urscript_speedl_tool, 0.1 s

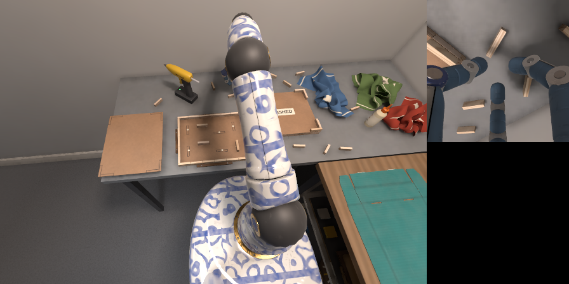R 97 630 663, 0 100 -1, -37 1 93, 28, tips 0 -22 147, 19 11 146, -20 11 147. Base. Head -6 60. Camera 703, 0 87 50, 100 0 0

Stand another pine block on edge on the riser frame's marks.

speedl(in_tool([0.028, -0.019, 0.102, 0.00, 0.00, 0.00]), a=5)
rq_move(204)
set_thumb([0.000, 0.000, 0.000])
set_index([0.000, 0.000, 0.000])
set_middle([0.000, 0.000, 0.000])
set_base([0.000, 0.000, 0.00])
set_head([0.00, 0.00])
